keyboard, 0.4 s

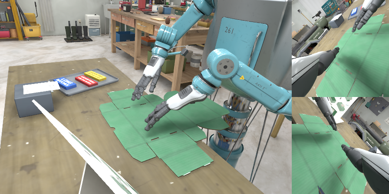R 52 352 730, 12 99 6, -68 13 -73, 27, tips 55 104 75, 27 144 96, 5 149 107. L 124 358 519, 13 99 8, 98 -14 11, 27, tips 56 -104 74, 27 -143 97, 3 -147 109. Base. Camera 404, 3 46 89, 100 -6 0

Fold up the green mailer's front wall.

R> a69 r12 s72 k2 e3 j3 z2 middle 0 3 -3 L> a2 r30 w43 k4 q4 j9 z3 middle 0 -2 -3
